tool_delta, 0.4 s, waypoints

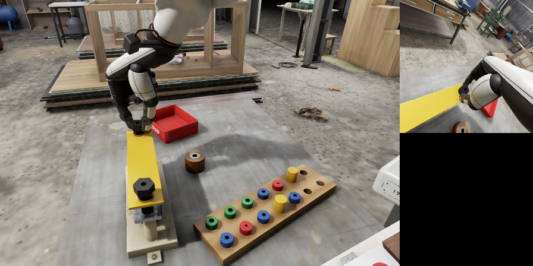R -144 287 525, 0 100 -1, -83 0 56, 12, tips 18 42 176, 23 85 178, 9 64 89, -15 61 79, -31 60 72. Base. Camera 1284, 0 52 86, 100 1 0

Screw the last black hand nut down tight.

R499499497499499575488t510536487i506464483m500499500r500500500l501500500 B500500500
